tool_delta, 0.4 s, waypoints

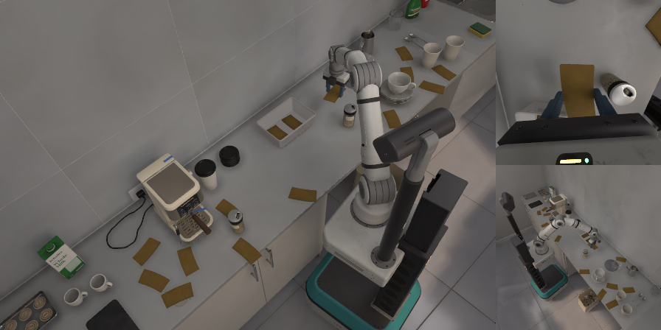R 266 1387 1440, 0 100 0, 80 0 -60, 58. Base. Camera 1534, -8 80 60, 99 11 0

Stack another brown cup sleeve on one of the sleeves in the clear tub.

R432445500501499428490 B500500500
